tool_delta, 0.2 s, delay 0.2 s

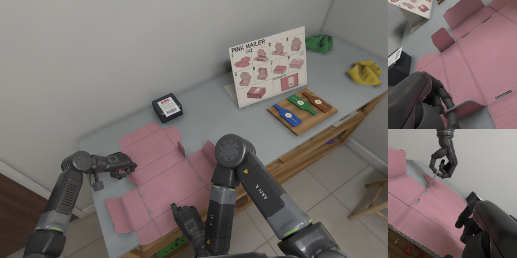R -111 788 216, -26 87 42, -47 -50 73, 29, tips 16 17 107, 16 77 107, 6 44 74, -10 40 66, -21 39 59. L -327 760 381, 0 100 0, -79 0 -62, 0, tips 17 -37 107, 19 -54 107, 6 -44 74, -10 -40 66, -21 -39 60. Base. Camera 1561, -6 78 62, 100 8 0

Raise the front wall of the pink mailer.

R497500503500500499501t500500500i499500500m500500500r500500500l500500500 L501493478t501496497i501507498m500500495r500500495l501500495 B500500500
